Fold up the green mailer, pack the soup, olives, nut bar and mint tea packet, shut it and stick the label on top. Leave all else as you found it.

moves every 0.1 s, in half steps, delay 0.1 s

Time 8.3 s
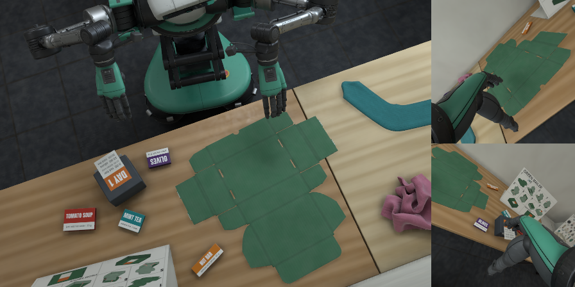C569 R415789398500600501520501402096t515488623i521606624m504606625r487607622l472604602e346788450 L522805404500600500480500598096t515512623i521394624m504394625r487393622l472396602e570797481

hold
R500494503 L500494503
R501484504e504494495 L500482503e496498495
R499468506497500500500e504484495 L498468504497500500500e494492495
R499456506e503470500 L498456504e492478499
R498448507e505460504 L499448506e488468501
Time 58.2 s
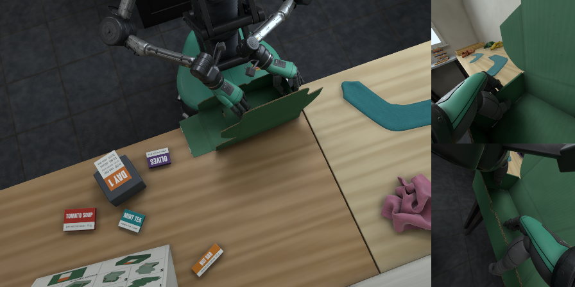C569 R493839417492600502589509456096t515492622i521604625m504606625r487607622l472604602e402799465 L546834422525587458405530506001t520465622i521444625m503453624r488451622l472413610e555816513

Lt497472487i498525487m502511494
Rm501494502 L494500495t498485495i499513495m501505497
L496498495t500500499i501500500m499501499l500501500
L496496495t500501500i501499500m499500499r500499500l500499500
Lt500501500i500499500m499499500r500498500l500497499
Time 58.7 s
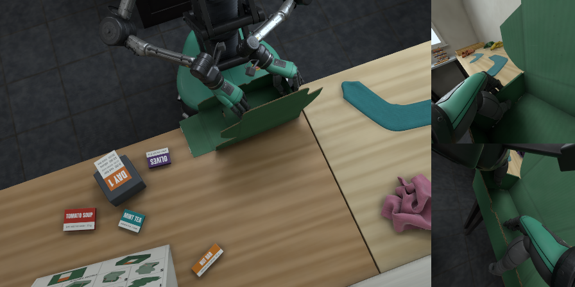C569 R493839417492600502589509456096t515492622i521604625m504606625r487607622l472604602e402799465 L546834422525587458405530506005t520467622i522442625m503452624r488452622l472415610e555817513

L496490498498502507500t500501500i500499500m500498500r500496500l500496499
L498474504496502518500t500502499i500498499m500498499r500496500l500496499
L499462508492500529500t498509501i500492499m500490499r500488500l501494498
L498456511492500536500t496511502i499489499m499477501r499479502e508506514
L509454508491500534500t496508502i499491500m501482501r499485500l501496498
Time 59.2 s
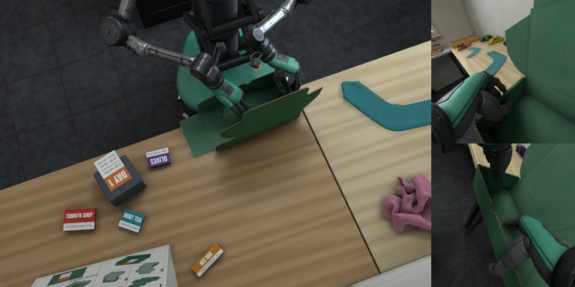C569 R493839417492600502589509456096t515492622i521604625m504606625r487607622l472604602e402799465 L544827424510588453401514505023t519475623i522433625m502440624r488438622l472407608e556818515

L527452502493500528500t497502502i499497501m501490501r500492499l500496498
L534466495496498518500t498498500r500498499l500497499
L531492492t499498500m501500500l499498499
Rm501494502 L521514492500500503500r500499500l499500500
L511526494l500502501
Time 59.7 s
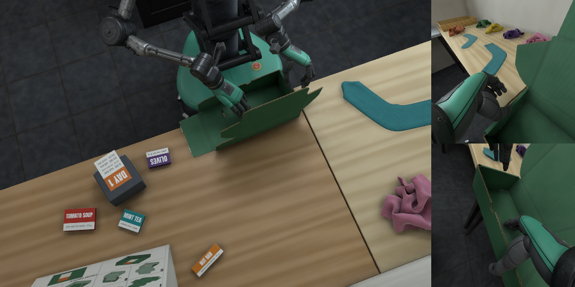C569 R493839417492600502589509456096t515492622i521604625m504606625r487607622l472604602e402799464 L550821424497587450400500505031t515476624i521430626m504430625r487430622l472406607e559818517

L502524496l501503501
Rm502495503 Ll501504501
Rm502494503 Lt498501501l500504501
L501516494t496502501l500503501
Ll500504500
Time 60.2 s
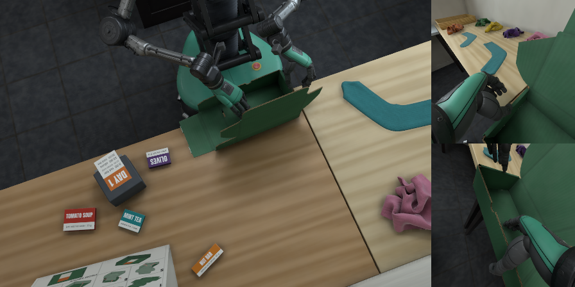C569 R493839417492600502589509456096t515492622i521604625m504607625r487607622l472604602e403799464 L550822424496586449400499505030t518475624i521430626m504430625r488430622l472411609e559818519

Lt495503501l500502500
Ll500504500
Lt494503501l500504500
L501514494t493506500i500498499m500498500r500497500l500502500
L503496498t493513500i500492500m500493500r500492500l500497500
L506474501t492514500i500493500m500493500l500497500
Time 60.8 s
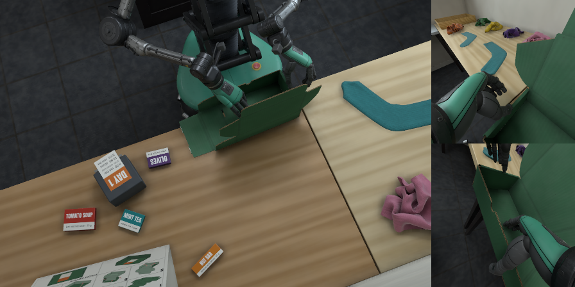C569 R493839417492600502589509456096t515492622i521604625m504606625r487607622l472604602e402799464 L551822424496586449400499505035t516478624i521427625m504427625r488426622l472416609e559818518

L508440504501508494500t494513499e518486481
L512414506498516491500t501502500l500501500e530478477
L511412504498526487500t504497500l500503500
Rt501500500 L507424500496532485500t504495500l500504500
L504434495496536485500l500504500
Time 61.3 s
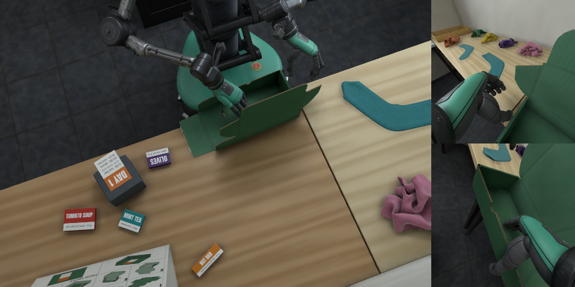C569 R493839417492600502589509456096t515492622i521604625m505606625r487607622l472604602e402799464 L552804425495586449402507521048t514486624i521423625m504422625r487422622l472417609e565814514

L504434495496538485500
L504436495496538485500
Rm500495502 L504436495495538484500e541476495
L504438495495536484500
L505436494495536484500
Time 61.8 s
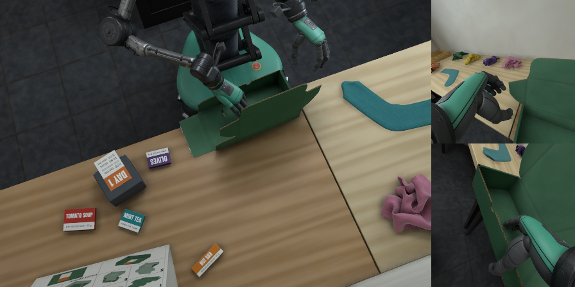C569 R493839417492600502590509456096t516492622i521604625m504606625r487607622l472604602e402799464 L553787425491585449416521550047t515484624i521423625m504422625r487422622l472420609e574809513

Rt499500500 L502438489498538484500
L500440483500538483500
L494444469503534480500
L489448456507532480500
L482456439513526478500
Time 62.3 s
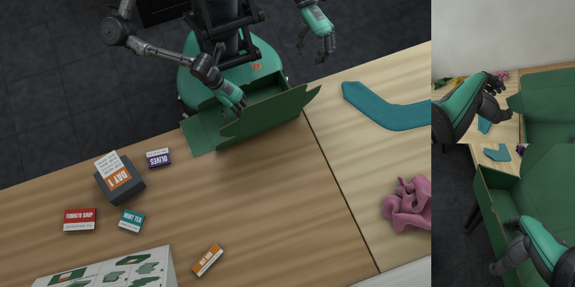C569 R493839417492600502590509456096t515492622i521604625m504606625r487607622l472604602e402799464 L552773421489587452437531571047t515484624i521423625m504422625r487422622l472420609e579802509

L474466425518522474500
Rm501496502 L470474413521518472500
L467480410521516472500e477412430
L471484422518512477500e487412445
L480490440514508482500e493426463
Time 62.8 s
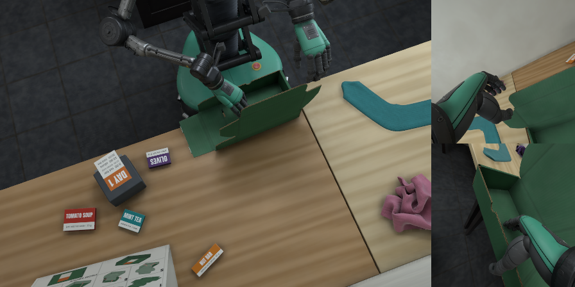C569 R493839417492600502590509456096t515492622i521604625m504606625r487607622l472604602e402799464 L546766403502595469458529586047t515484624i521423625m504422625r487422622l472420609e575785491

Rt501500500 L491496464507504490500e496456481
hold
L501504494500500500500
hold
hold
hold
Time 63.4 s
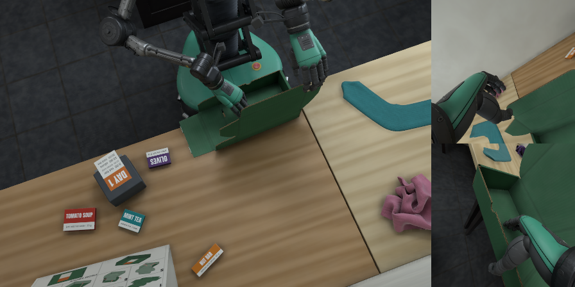C569 R493839417492600503590509456096t516492622i521604625m504606625r487607622l472604602e402799464 L544764397507596474462527588047t515484624i521423625m504422625r487422622l472420609e574774486

Rt499500500
L502502496
Rm501496502
hold
hold
Rm500497502
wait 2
L500516497t500499500i500502500m500501500r500502500l500502500
Rt500499501m501497503 L500532500t500495500i500505500m500505500r500505500l500505500
Rt500497501 L498546504500500500500i500505500r500505500l500505500
Rt500497501 L498548504i500505500m500505500r500505500l500505500
Rt500498500 L497544502t500496500i500505500m500504500r500505500l500505500
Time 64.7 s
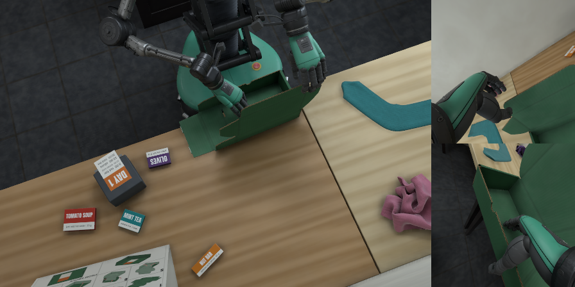C569 R493839417492600502590509456096t515488623i521604625m504607626r487607622l472604602e402799465 L544770398507596474462527588038t515480624i521427625m504427625r488426622l472425609e575779488

L498536501499500498500i500505500m500504500r500505500l500505500
L500520500t500496500i500505500m500504500r500505500l500505500
L502510499500500500500t500496500i500505500m500504500r500505500l500505500
Rt499501500 Lt500496500i500505500m500504500r500505500l500505500
Lt500496500i500506500m500504500r500505500l500505500
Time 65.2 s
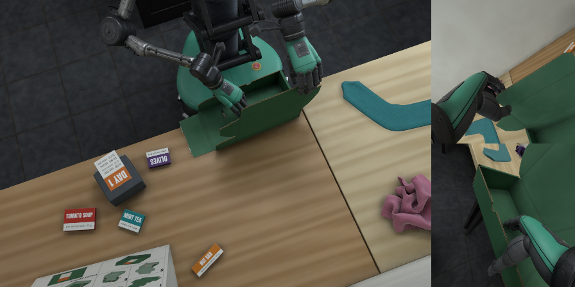C569 R493839417492600502590508456096t515487623i521604625m504607626r487607622l472604602e402799465 L544776399508596473462528588026t515475624i521435626m504433625r488434622l472432609e576782490

Rm500496501 Lt500496500i500506500m500504500r500505500l500505500
Lt500496500i500506500m500504500r500505500l500506500
Lt500496500i500506500m500504500r500505500l501506500
L499502496499500498500t500496500i500506499m500505500r500506500l501506500
L501504494488500494500t500496500i500507499m500505500r500506500l500506500
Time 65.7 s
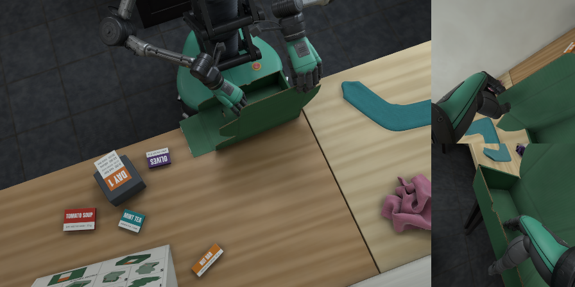C569 R493839417492600503590509456096t515488623i521604625m504606625r487607622l472604602e402799464 L544776399508596473462528588012t515469624i521444626m504439625r488442622l472441609e576782490

L501506494476500491500t500495500i500505500m500505500r500506500l500505500
L502508496468500487500t500495500m500505500
L503508498464500485500t500497500i500501500m500505500
Rm501497503 L502512496461500484500t500498500i500504499m500502500l500501500e525526534
L504516495461500484500t501490497i499510497m500500499r500504500l500504500
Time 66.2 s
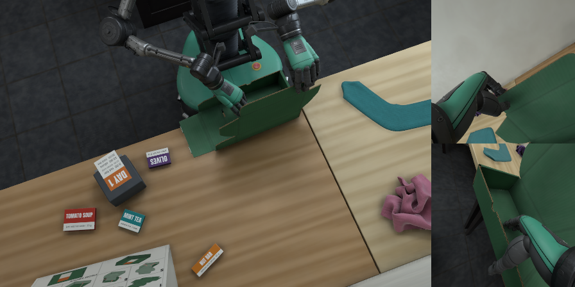C569 R493839417492600503590509456096t515488623i521604625m504607625r487607622l472604602e402799464 L544776398517585451466552579006t515467625i521446627m504447625r487449622l472447609e580788497

L504524495461500484500t502481493i499514495m500501498
L502534493462500483500t503475490i498517493m500503497
L504544492462500483500t502476491m500503498r501505498
L506552488461500484500t502479492r501507497
L508562481461500484500t502481493i502512495m500503499r502508496e500532533
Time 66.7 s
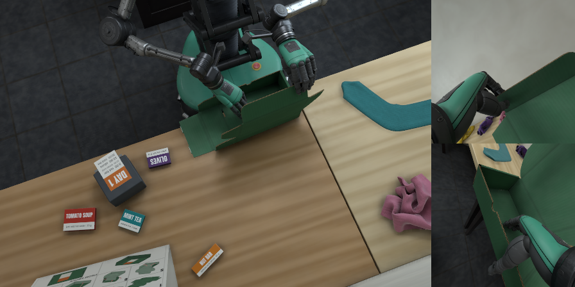C569 R493839417492600503590509456096t515488623i521604625m504607625r487607622l472604602e402799464 L545780397528562426476579557000t515462623i518450625m504448623r487450623l472451609e583796505

Rm501496502 L512574476464498485500e494528525
L513582470470500487500t501484494i501514494m500505498r503509495e485524514
Rm501495502 L510582467476500491500e481522504
L508574467482500493500t499485494r501505498
L507564472489500496500
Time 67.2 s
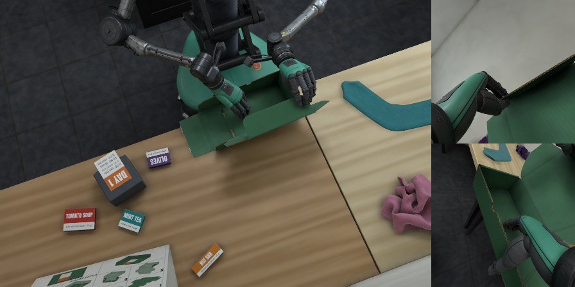C569 R493839417492600502590509456096t515488623i521604625m504606625r487607622l472604602e402799464 L547791392533537413485593533000t517461624i521448626m504447624r488452622l472451609e581800508

L502546483t499484494i499515494m501508496
L500530493502500499500
Lt500486495i499519493m501511495r502506497
hold
hold
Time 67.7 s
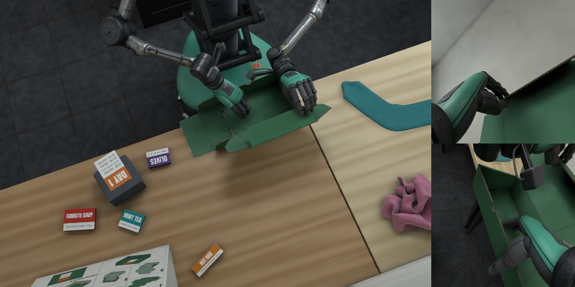C569 R493839417492600502590509456096t515488623i521604625m504606625r487607622l472604602e402799464 L549798389535529411489596526001t516460623i523445627m503444625r487452622l472451609e579802507

Rm502497502 L495514496t498487495i494516494m501509496r500503498
L493510498t499494498i496507498m501503498r500501499
L492496506510502503500t500499500i500499500m500499500r500499501
L491480514512502506500t501501500i501499500m500498500r500498501l500499500
L487462522515500506500t500502500i501499500m500498500r500498500l500498500
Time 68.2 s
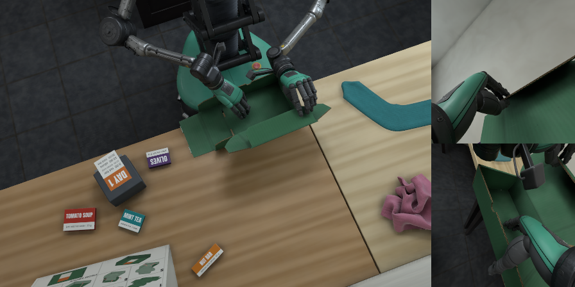C569 R493839417492600502589509456096t515488623i521604625m504606625r487607622l472604602e402799464 L549797389535530411488595528002t516461624i525445627m503444625r487453622l472451609e579802508

L485450526518500507500t500503500i500499500m500498500r500497500l500497500
L484440532522500509500t500504500i501498500m500497500r500495500l500495500e518484501
Rm501497503 L483438535526502511500t499510500i500490498m500491499r500485499l500486500
L483454538532506509500t499515500i496487496m500487499r501479499l499480500
L485478536535510507500t499514500i496483497m501488500r501478498l500483500
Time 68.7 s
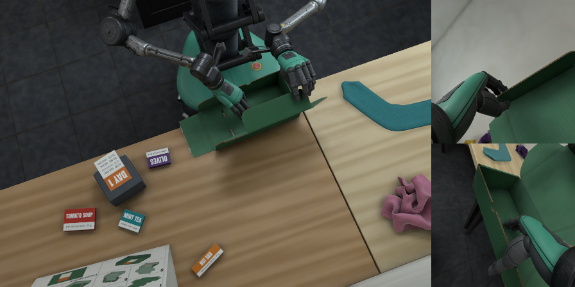C569 R493839417492600503589509456096t515488623i521604625m504606625r487607622l472604602e402799464 L544784398530548418481588544017t516469624i526437626m503436625r487441622l472440609e584799509

L490508533535514504500t500507501i497491500m501494501r501487499l500489500
L493526528534518505500t500502500i498498501r500497500l501495500
Rm500497502 L495536524534520505500
L493538520534520505500
L496526511522514503500i500502500
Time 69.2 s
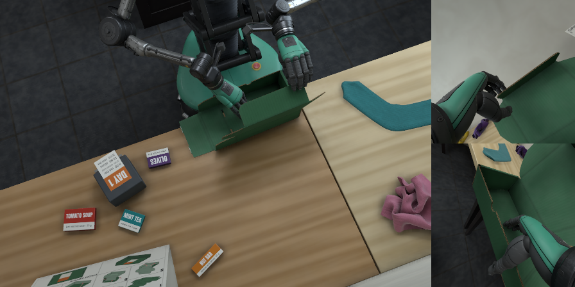C569 R493839417492600502590508456096t515488623i521604625m504606626r487607622l472604602e402799464 L541788407517571432486570570037t515479624i521426625m504427626r488426621l473425609e590795513

Li500502500r500501500
L500506497
Lm500502499
Rm501497501
Rt500502501i500499500r500499500
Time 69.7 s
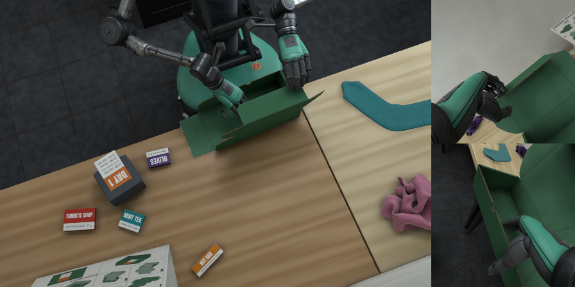C569 R493839417492600502590508456096t515488623i521604625m504606626r487607622l472604602e402799464 L540790409514576436488565575037t515479624i521427625m504427625r488427621l473425609e591795514

R491512502t500512502i500494501m500493500r500494500l500496502 L500512500510504500500e510490500
R487490500t500514502i500489501m500488501r500488500l500491504 L497526510521512502500e518482504
R481456494t500502501m500486501r500488500 L494538519532518503500
R476418491i500496498m500488500r500488500l500496502 L491542524535520504500m500503499
R472406489504506499500i500494498m500489499r500488500l501494503 L491542524535522504500m500504500
